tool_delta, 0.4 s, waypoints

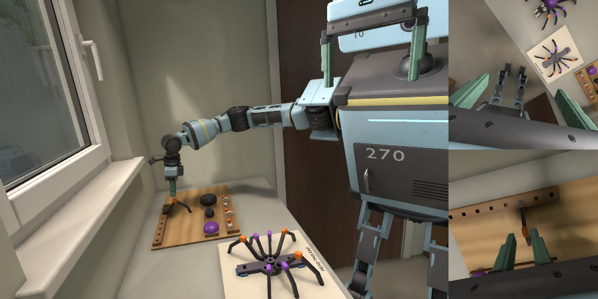R -263 412 906, -13 99 -2, -12 0 99, 25. L 234 18 407, 0 100 0, -74 0 68, 110. Base. Camera 1290, -3 27 96, 99 12 0

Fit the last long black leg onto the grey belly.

R494502539499500502500 L500500500
